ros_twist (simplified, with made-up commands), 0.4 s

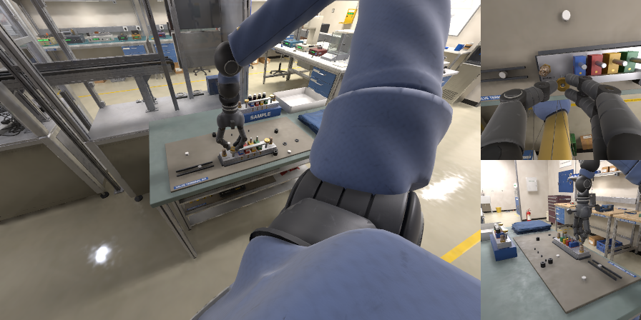R 529 -478 106, -1 0 -100, -57 -82 0, 13, tips 0 -17 175, 15 17 177, -15 19 178. Base. Head -48 44. Camera 108 -68 586, 48 -53 -70, -74 -67 0

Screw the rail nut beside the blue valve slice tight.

twist: {linear: {x: 0.002, y: -0.006, z: 0.000}, angular: {x: -0.02, y: 0.00, z: -1.79}}
gripper: {position: 0.009}
thumb: {thumb_x: 0.000, thumb_y: 0.000, thumb_z: 0.000}
index: {index_x: 0.000, index_y: 0.000, index_z: 0.000}
middle: {middle_x: 0.000, middle_y: 0.000, middle_z: 0.000}
cmd_vel: {linear: {x: 0.000, y: 0.000}, angular: {z: 0.000}}
head: {pan: 0.00, tilt: 0.00}
